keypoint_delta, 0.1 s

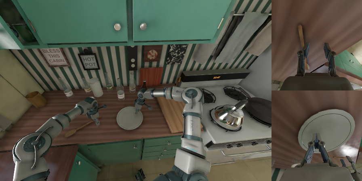R 9 702 489, -21 98 -8, -38 -15 -91, 0. L -317 703 404, -7 100 -5, 64 1 -77, 46. Base. Camera 749, 0 67 74, 100 0 0

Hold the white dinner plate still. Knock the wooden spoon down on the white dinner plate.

R500500500 L500500499 B500500500
